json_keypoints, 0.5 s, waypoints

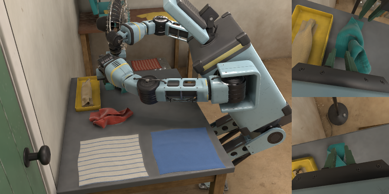R 629 -278 806, 2 -14 -99, -98 -21 1, 25. L 660 -121 808, 12 -55 -83, -98 -21 0, 27. Base. Camera 382 1228 1554, 4 -85 -53, -100 -4 -2
{"right": {"points": [627.0, -261.4, 924.7, 650.8, -273.8, 805.6, 607.1, -283.2, 806.2]}, "left": {"points": [645.8, -55.4, 907.6, 637.1, -126.2, 808.3, 682.8, -116.1, 808.1]}, "base": [0.0, 0.0, 0.000]}

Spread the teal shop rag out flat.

{"right": {"points": [629.0, -263.5, 894.3, 652.7, -274.9, 775.1, 609.1, -284.3, 775.6]}, "left": {"points": [645.1, -56.6, 875.9, 636.4, -128.0, 777.1, 682.1, -118.4, 777.1]}}
